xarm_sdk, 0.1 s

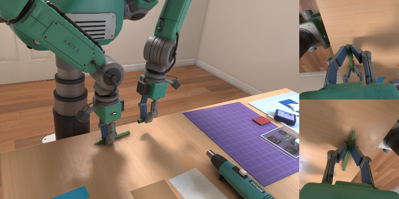R 422 -55 763, 0 5 -100, -100 1 0, 11. L 436 74 805, 0 -10 -100, 100 -1 0, 12. Camera 916 -345 1213, -66 58 -47, 61 78 11
right.set_servo_cartesian([421.8, -54.9, 763.4, 180.0, 2.7, -90.7])
right.set_gripper_position(79)
left.set_servo_cartesian([435.7, 74.3, 804.9, 179.9, 5.5, 89.4])
left.set_gripper_position(89)

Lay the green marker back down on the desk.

right.set_servo_cartesian([422.2, -56.9, 771.9, 180.1, 2.8, -90.7])
right.set_gripper_position(0)
left.set_servo_cartesian([435.7, 74.4, 800.5, 179.9, 5.5, 89.4])
left.set_gripper_position(0)
